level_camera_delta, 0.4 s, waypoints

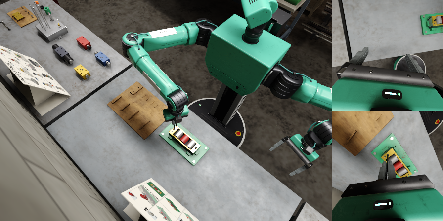R 66 955 490, 1 100 1, 96 -1 29, 4. L 517 888 278, -45 86 -25, -48 1 88, 110. Base. Camera 1084, 2 86 50, 100 -2 0

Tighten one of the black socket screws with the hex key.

R501502500500500500496 L500500500
